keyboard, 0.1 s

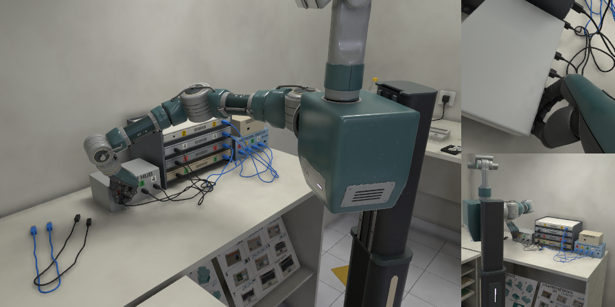R -366 591 1053, -28 96 1, 74 21 64, 6, tips 13 37 124, 23 57 126, 7 58 125, -10 43 56, -22 42 51. Base. Camera 639, 0 38 92, 100 1 0

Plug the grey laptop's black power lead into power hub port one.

> d4 f1 s3 q1 x6
